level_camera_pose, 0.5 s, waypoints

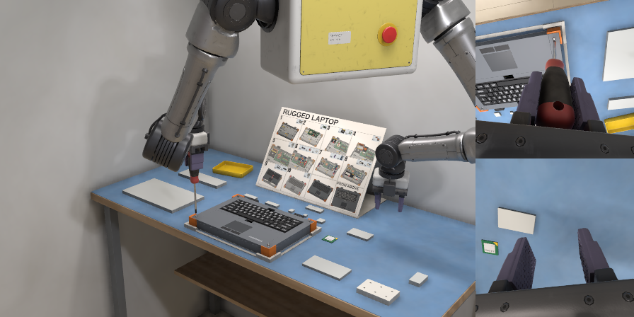R 426 710 1547, 6 98 17, 94 0 -33, 52. L -139 619 1653, -1 100 0, -48 0 88, 31. Base. Camera 829, 0 34 94, 100 1 0
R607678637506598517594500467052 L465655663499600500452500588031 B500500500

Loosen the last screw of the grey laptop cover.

L465654664500600500565500576000
